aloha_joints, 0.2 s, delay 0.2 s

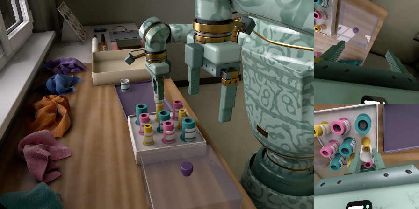R joints 101 37 -73 109 -136 133 25, 494 -150 147, -4 1 -100, -2 -100 -1, 31. L joints 141 41 -99 91 163 -130 98, 528 229 309, 0 0 -100, 0 100 0, 110. Torso joints 182. Base. Camera 774 638 552, -29 -83 -47, -94 34 -2
[2.458, 0.722, -1.731, 1.586, 2.850, -2.269, 1.704, 1.00, 1.767, 0.643, -1.274, 1.899, -2.366, 2.315, 0.430, 0.28, 0.182, 0.000, 0.000, 0.000]

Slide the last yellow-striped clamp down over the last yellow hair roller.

[2.457, 0.719, -1.732, 1.583, 2.849, -2.269, 1.703, 1.00, 1.721, 0.649, -1.281, 1.908, -2.385, 2.276, 0.449, 0.24, 0.182, 0.000, 0.000, 0.000]
